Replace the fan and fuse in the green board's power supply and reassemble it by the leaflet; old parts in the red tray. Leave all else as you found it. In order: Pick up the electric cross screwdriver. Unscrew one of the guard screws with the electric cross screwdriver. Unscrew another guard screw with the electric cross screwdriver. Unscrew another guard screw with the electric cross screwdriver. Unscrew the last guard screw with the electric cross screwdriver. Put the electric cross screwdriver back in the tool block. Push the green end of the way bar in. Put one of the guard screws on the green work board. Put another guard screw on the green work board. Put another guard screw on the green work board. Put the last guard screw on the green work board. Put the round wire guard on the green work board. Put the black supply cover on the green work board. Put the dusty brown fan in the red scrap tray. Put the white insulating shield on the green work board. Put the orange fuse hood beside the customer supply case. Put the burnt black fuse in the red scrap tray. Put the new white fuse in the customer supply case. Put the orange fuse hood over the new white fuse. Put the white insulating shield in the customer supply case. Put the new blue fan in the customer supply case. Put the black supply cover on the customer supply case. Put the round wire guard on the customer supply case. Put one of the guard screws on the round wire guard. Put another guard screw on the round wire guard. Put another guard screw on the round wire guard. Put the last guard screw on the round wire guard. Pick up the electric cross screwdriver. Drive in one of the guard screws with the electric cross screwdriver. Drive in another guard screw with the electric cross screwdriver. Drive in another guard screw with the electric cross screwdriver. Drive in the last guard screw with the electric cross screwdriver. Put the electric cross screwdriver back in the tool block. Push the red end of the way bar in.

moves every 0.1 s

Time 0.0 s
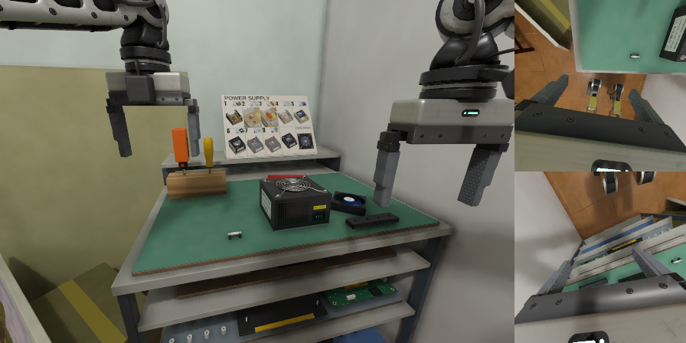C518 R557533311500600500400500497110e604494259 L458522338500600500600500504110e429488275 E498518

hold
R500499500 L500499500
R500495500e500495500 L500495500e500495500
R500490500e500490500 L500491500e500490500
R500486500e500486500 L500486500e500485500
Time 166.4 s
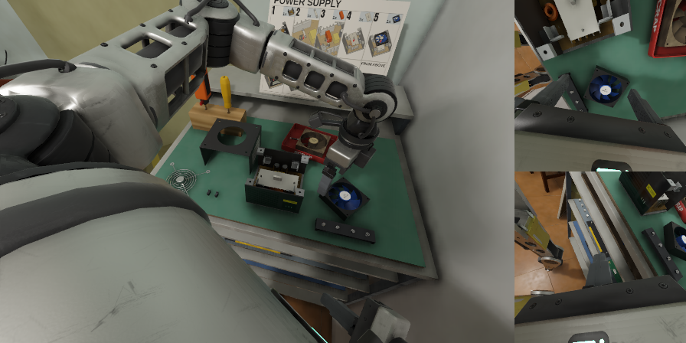C551 R535621264457563565545453576000e528597163 L549603325500600500571500571108e484529341 E544551

L530523493500513500500
L519523496500509499500
L509519498501504499500
L503511499
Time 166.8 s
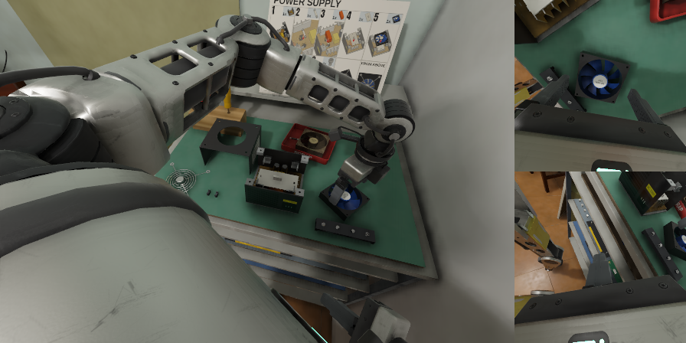C551 R535621264457563565545453576000e528597163 L560613322500600500582500557108e494535337 E544551

L501503500500500500500
hold
hold
hold
L499503500500501499500
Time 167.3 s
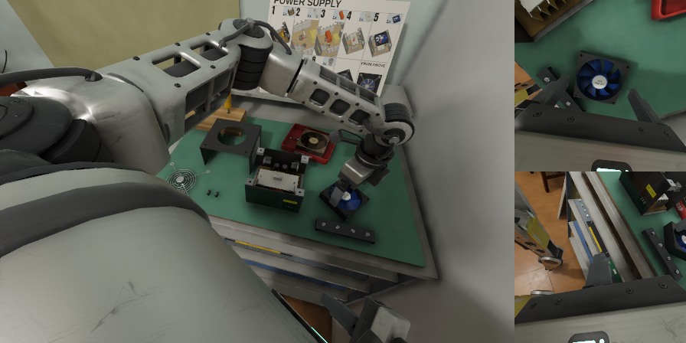C551 R535621264457563565545453576000e528597163 L561614322499600500582501557108e494535337 E544551

L498506500
L498509501500501499500
L500511501
L500512500
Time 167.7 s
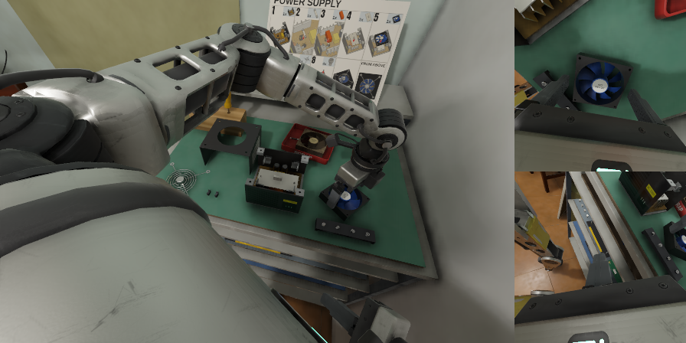C551 R535621264457563565545453576000e528597163 L560617322501600500583499556108e494537337 E544551

L500511500
L500507500
hold
hold
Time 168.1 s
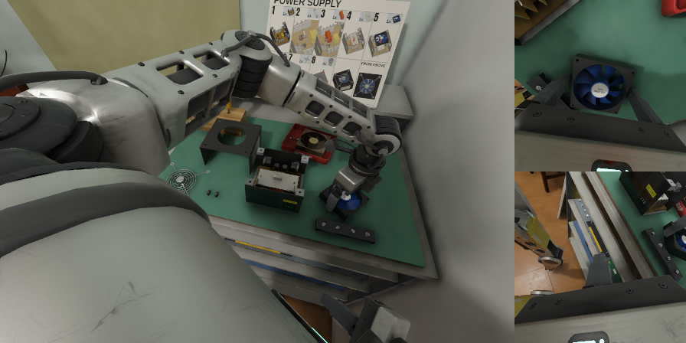C551 R535621264457563565545453576000e528597163 L560621322501600500583499556108e494539337 E544551

hold
L500500500500500500460
L500500500500500500460
L500500500500500500460
L500500500500500501490
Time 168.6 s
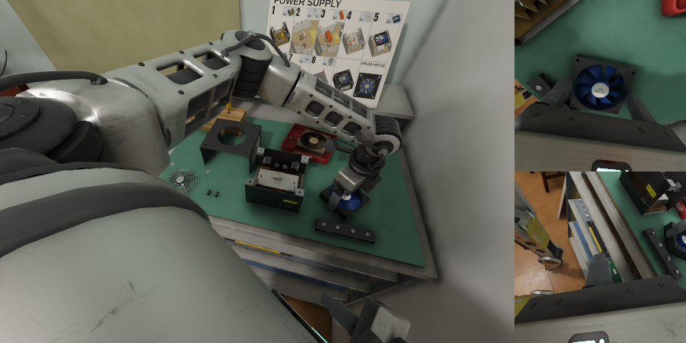C551 R535621264457563565545453576000e528597163 L560621322501600500583499556091e494539337 E544551

L500498500500500500490
L500496500500500500490
L499486500
L497471500500502500500
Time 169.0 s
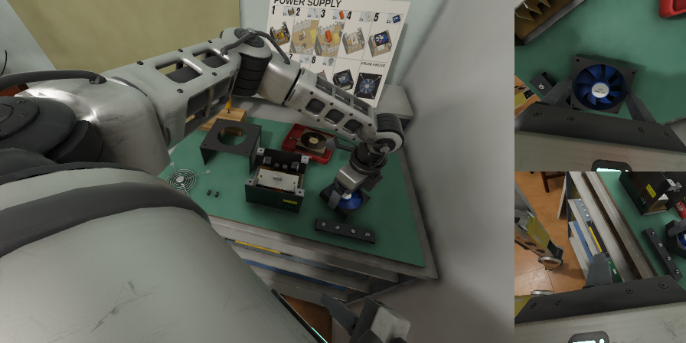C551 R535621264457563565546453576000e528597163 L560618322501600500583500556091e494538337 E544551

L492460502500505500500
L484456504500508500500
L477462506500512500500
L472471507500515501500
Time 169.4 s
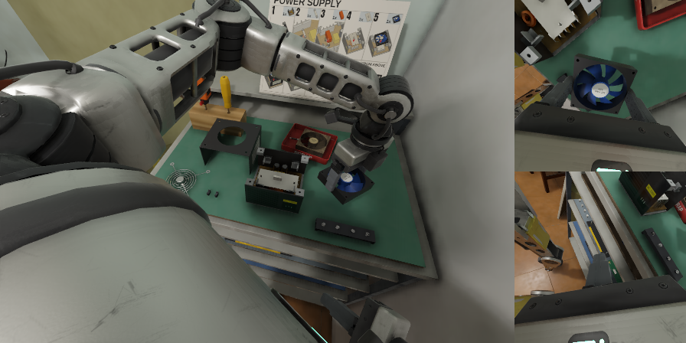C551 R535621264457563565545453576000e528597163 L554600324501600500589499545091e485528341 E544551

L469481507500517501500e470485507
L468489508500517500500
L467494508499517501500
L467498508500517501500
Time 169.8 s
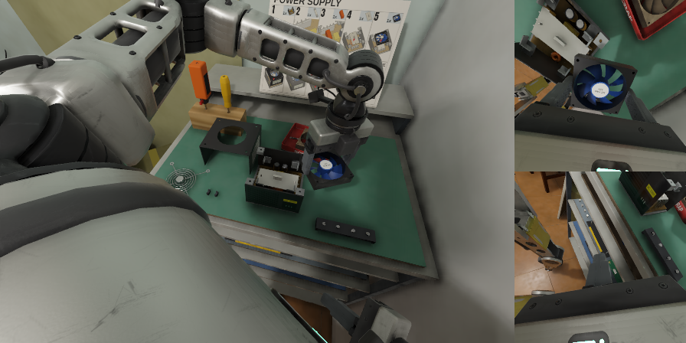C551 R535621264457563565545453576000e528597163 L541594327501600500597499524091e470523344 E544551

L468500507500517500500
L468501507500517500500
L468501508500517501500
L469502507500517501500
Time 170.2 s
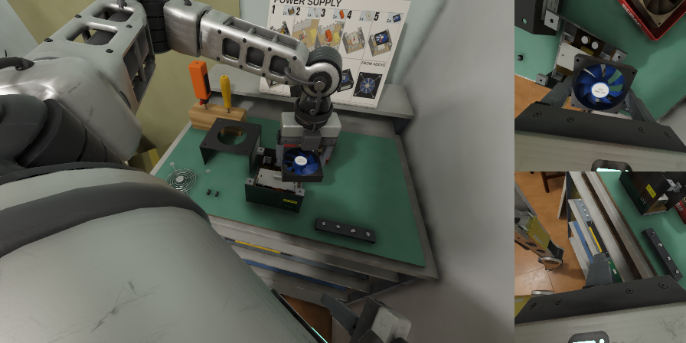C551 R535621264457563565545453576000e528597163 L525594331501600500600499494091e455524344 E544551

L472503506500515500500
L477505506500512500500
L484506504500508501500
L493506501500504501500
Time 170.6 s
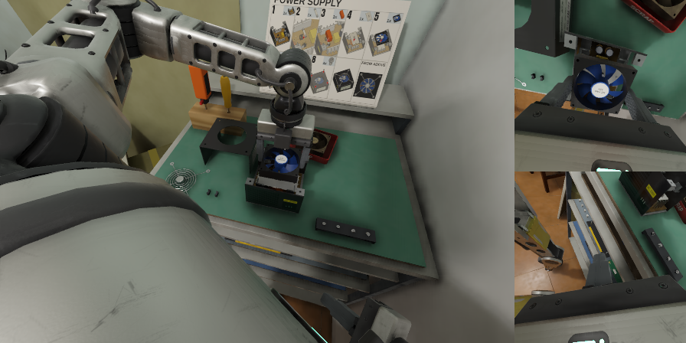C551 R535621264457563565545453576000e528597163 L516596333501600500597499476091e445526343 E544551

L499504500
hold
hold
hold
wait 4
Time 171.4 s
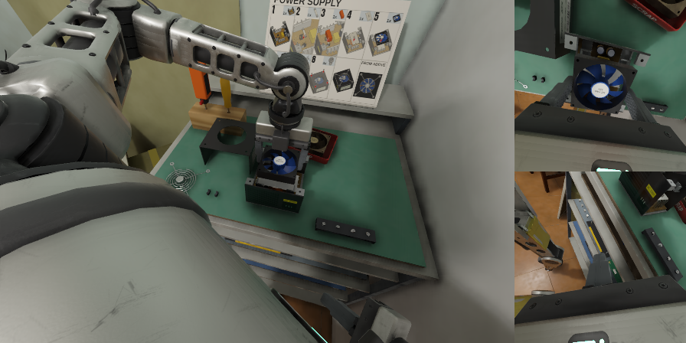C551 R535621264457563565545453576000e528597163 L515597333500600500597500474091e445526343 E544551

L500502500
L501505500
L501513500e504502501
L500519500e504504502
